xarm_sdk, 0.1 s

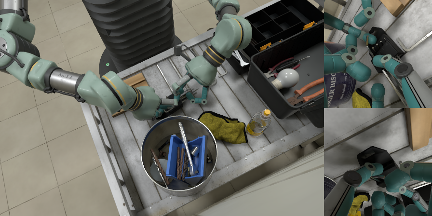R 560 -84 21, -5 43 -90, -56 74 39, 9, tips 0 1 146, 17 9 108, -16 10 108. L 560 -27 36, 10 -78 -62, -93 16 -34, 10, tips 0 0 146, 16 -10 108, -16 -9 108. Base. Camera 858 -147 643, -43 9 -90, 44 89 -12
right.set_servo_cartesian([560.5, -84.2, 20.5, 156.9, 11.7, -147.9])
right.set_gripper_position(57)
right.move_thumb(0.0, 0.5, 146.3)
right.move_index(16.7, 9.2, 108.4)
right.move_middle(-16.0, 9.5, 108.3)
left.set_servo_cartesian([559.6, -27.3, 35.7, -151.1, -44.9, -120.9])
left.set_gripper_position(58)
left.move_thumb(0.0, -0.4, 146.1)
left.move_index(16.4, -9.6, 108.5)
left.move_middle(-16.4, -9.5, 108.2)
base.move(0.0, 0.0, 0.0)

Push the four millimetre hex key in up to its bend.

right.set_servo_cartesian([561.8, -85.8, 31.1, 156.8, 11.6, -147.9])
right.set_gripper_position(59)
right.move_thumb(0.0, 0.5, 147.0)
right.move_index(16.8, 9.2, 108.3)
right.move_middle(-16.5, 9.3, 109.0)
left.set_servo_cartesian([557.3, -27.0, 24.3, -152.6, -44.5, -119.9])
left.set_gripper_position(141)
left.move_thumb(0.0, 21.3, 154.2)
left.move_index(16.5, -10.3, 108.3)
left.move_middle(-16.4, -9.6, 107.8)
base.move(0.1, 0.1, 0.0)
